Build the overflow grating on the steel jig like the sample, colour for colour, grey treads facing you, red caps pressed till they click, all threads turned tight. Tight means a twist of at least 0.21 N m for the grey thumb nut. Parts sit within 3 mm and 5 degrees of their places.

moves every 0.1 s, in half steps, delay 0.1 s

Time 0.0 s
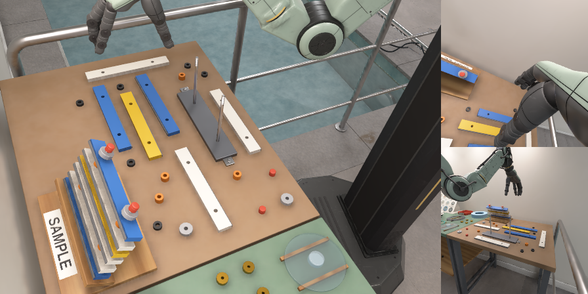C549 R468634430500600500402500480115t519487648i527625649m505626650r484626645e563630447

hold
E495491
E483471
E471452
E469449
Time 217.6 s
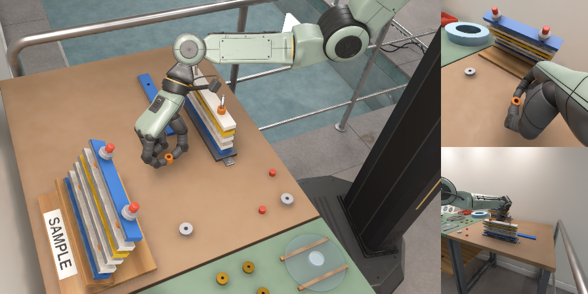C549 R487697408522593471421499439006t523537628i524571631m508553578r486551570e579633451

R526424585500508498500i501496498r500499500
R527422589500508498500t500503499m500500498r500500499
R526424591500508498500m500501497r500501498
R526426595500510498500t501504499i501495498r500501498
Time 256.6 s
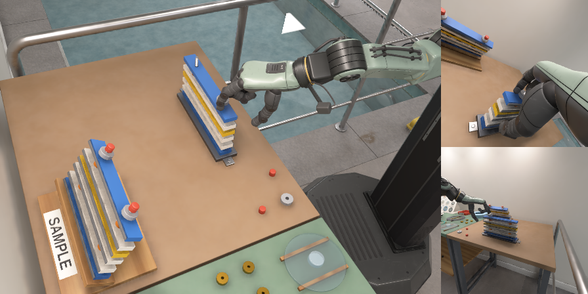C549 R524672425466594506407466515048t519509649i521599650m508552589r486549579e650644457

R503498544i497506500
R525498540
R540498523i498497500
R547500501i498493500
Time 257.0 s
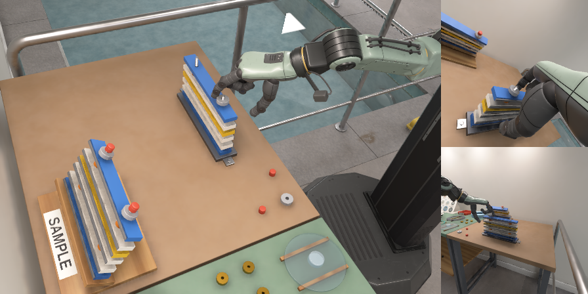C549 R526672433467594505407466515054t519509649i519611650m508552589r486549579e652644459

R537502477i500491500
R521502459i502491500
R498502451i502493500
R476502448i502495501
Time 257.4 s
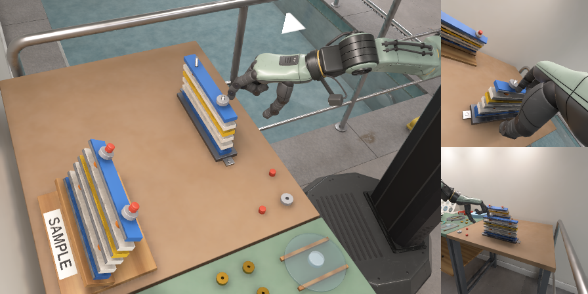C549 R533671430466594506408465518049t519509649i518601649m508552589r486549579e657644461

R459506471i502502501
R455502499i501505501
R466500528i501506500
R483498541i500505500
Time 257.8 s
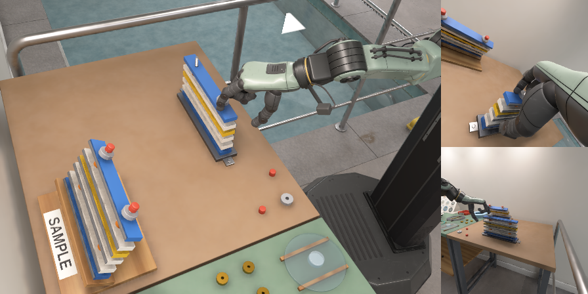C549 R525672424466594506407466516048t519509649i520599650m508552589r486549579e650644457

R505498544i498504499
R525498538
R539500520
R547500501i499494500
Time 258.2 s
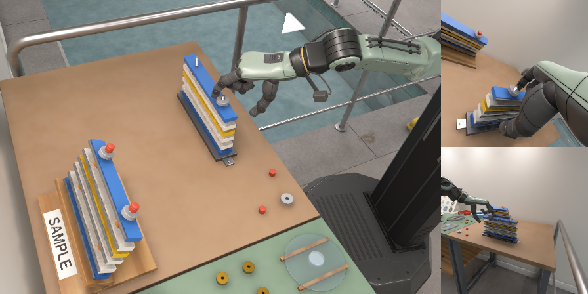C549 R525672433467594506407466515053t519509649i519610649m508552589r486549579e652644459

R539500477i500491501
R523500458i502490501
R500500451i503492501
R476504448i503495501
